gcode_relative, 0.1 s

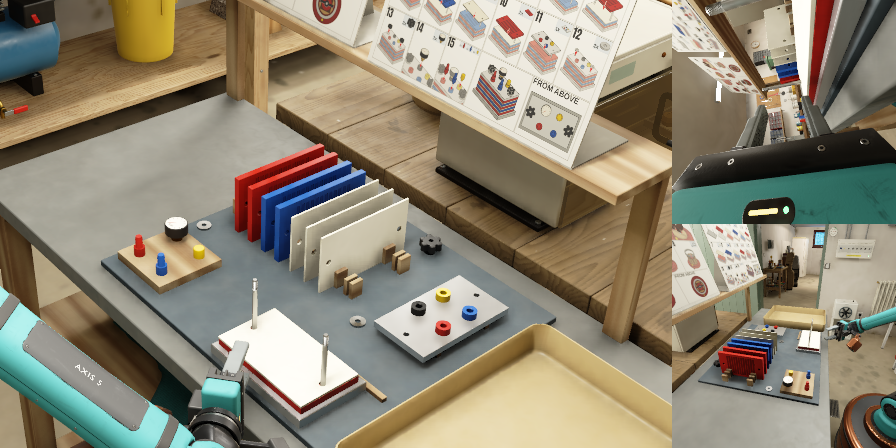R 455 -185 85, 82 58 0, 1 -1 -100, 47. Base. Camera -331 -1087 1146, 60 56 -56, 71 -71 5

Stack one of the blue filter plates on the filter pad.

G91 G1 X1.8 Y6.5 Z14.7 A-0.6 B-0.4 C-3.5 S47.5
